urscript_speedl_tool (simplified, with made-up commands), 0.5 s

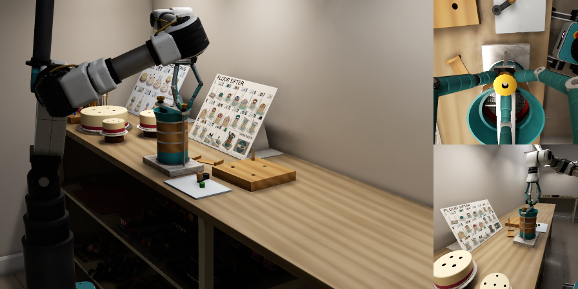R -115 431 2076, 0 100 0, -100 0 -3, 24, tips 0 -19 199, 16 9 199, -15 9 198. Base. Camera 674, 0 26 96, 100 0 0

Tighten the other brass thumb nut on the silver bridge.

speedl(in_tool([0.001, -0.001, 0.000, 0.00, 0.00, 0.90]), a=5)
rq_move(242)
set_thumb([0.000, 0.000, 0.000])
set_index([0.000, 0.000, 0.000])
set_middle([0.000, 0.000, 0.000])
set_base([0.000, 0.000, 0.000])
